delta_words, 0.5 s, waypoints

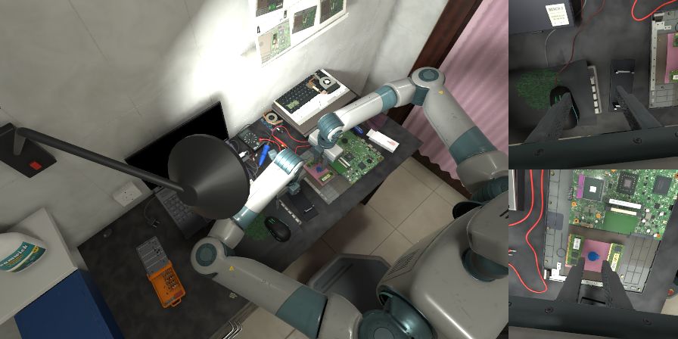R 213 1065 584, 0 100 -1, 64 -1 -77, 30. L 61 1012 418, 0 100 0, 77 0 64, 80. Base. Camera 1131, -5 88 47, 100 5 0

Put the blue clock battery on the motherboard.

R right 5 down 37 away 3 cw 4 L right 0 B500500500
